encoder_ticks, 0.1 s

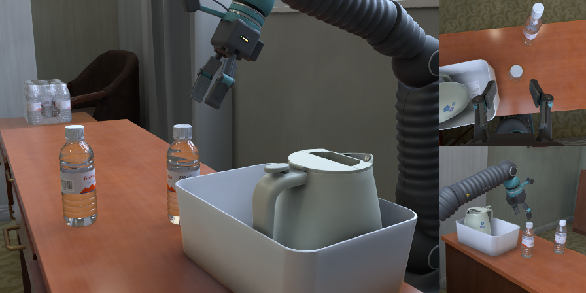R joints 2 1 71 0 79 1, 577 -23 218, 49 -3 -87, -6 -100 0, 64. Torso joints 138. Camera 919 716 335, -43 -87 -24, -89 45 0
2075,2064,2850,2043,2941,2059,64,138

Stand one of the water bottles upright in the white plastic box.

2086,2077,2857,2046,2918,2049,64,138
